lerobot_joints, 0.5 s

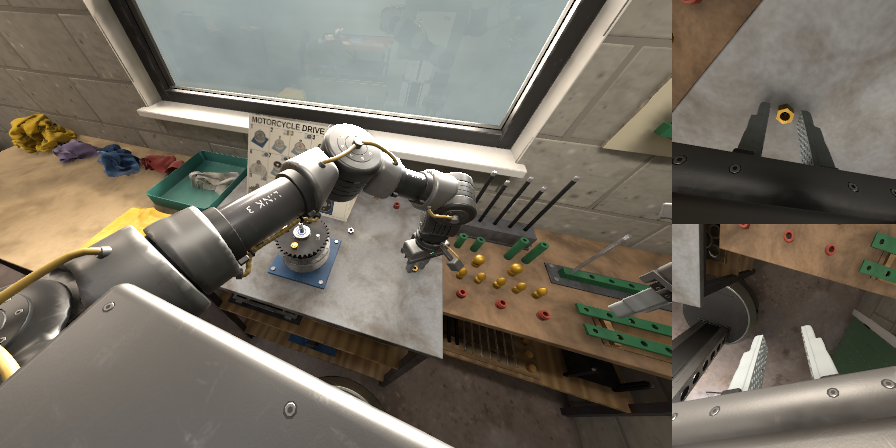R joints 135 51 -125 123 -76 23 124, 431 -360 251, 0 0 -100, 54 -84 0, 39. L joints 90 -14 -115 63 -67 11 29, 533 -58 19, 0 0 -100, -64 77 0, 31. Torso joints 764. Base. Head 22 49. Camera 123 29 607, 61 25 -75, 38 -92 0
{"right_j1.pos": 134.5, "right_j2.pos": 50.5, "right_j3.pos": -124.9, "right_j4.pos": 123.4, "right_j5.pos": -76.5, "right_j6.pos": 22.8, "right_j7.pos": 124.2, "right_grip.pos": 35, "left_j1.pos": 90.0, "left_j2.pos": -14.1, "left_j3.pos": -115.2, "left_j4.pos": 63.0, "left_j5.pos": -67.1, "left_j6.pos": 11.0, "left_j7.pos": 28.8, "left_grip.pos": 28, "t1.pos": 763.7, "forward.pos": 0.0, "left.pos": 0.0, "turn_left.pos": 0.0, "pan.pos": 22.4, "tilt.pos": 48.8}

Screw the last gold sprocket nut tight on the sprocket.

{"right_j1.pos": 134.5, "right_j2.pos": 50.5, "right_j3.pos": -124.9, "right_j4.pos": 123.4, "right_j5.pos": -76.5, "right_j6.pos": 22.8, "right_j7.pos": 124.2, "right_grip.pos": 35, "left_j1.pos": 89.6, "left_j2.pos": -14.1, "left_j3.pos": -115.4, "left_j4.pos": 62.8, "left_j5.pos": -66.9, "left_j6.pos": 10.8, "left_j7.pos": 28.7, "left_grip.pos": 0, "t1.pos": 763.7, "forward.pos": 0.0, "left.pos": 0.0, "turn_left.pos": 0.0, "pan.pos": 22.4, "tilt.pos": 48.8}
